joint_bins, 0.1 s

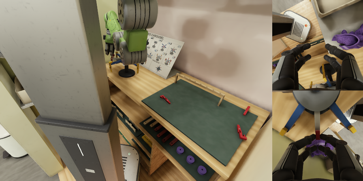R joints -28 17 62 31 137 136 -23, 534 84 169, -2 14 -99, -100 -4 1, 8, tips 18 -11 147, 18 13 147, -18 9 145, -18 -9 145. L joints -3 -61 90 90 113 159 -41, 338 171 157, 2 -5 -100, 91 41 0, 39, tips 18 27 147, 18 -27 146, -18 -27 147, -18 27 146. Torso joints 741. Base. Camera -433 -276 558, 79 12 -60, 16 -99 0

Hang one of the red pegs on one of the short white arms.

128 128 127 129 129 127 129 0 128 128 128 128 128 128 128 128 128 128 128 128 128 128 128 128 128 128 128 79 128 128 128 128 128 128 128 128 128 128 128 128 128 128 128 128
